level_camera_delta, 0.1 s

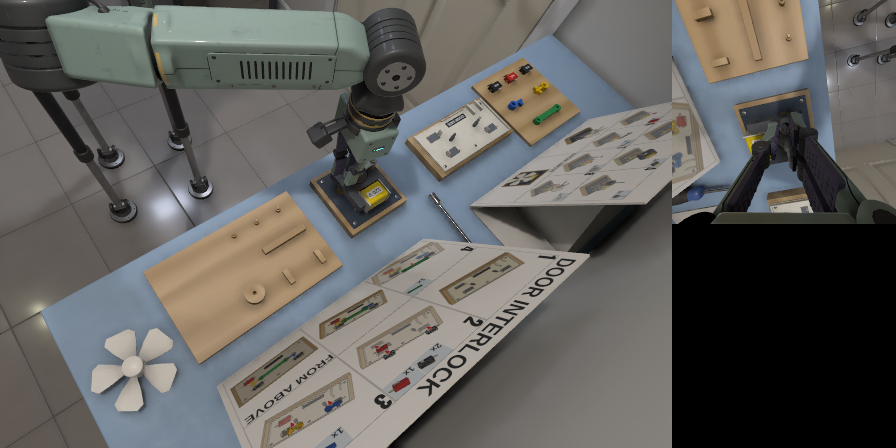R 111 555 356, 0 100 0, -41 0 91, 12. Camera 642, 14 90 42, 99 -16 0

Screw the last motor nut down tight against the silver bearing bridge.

R500496500500500500509
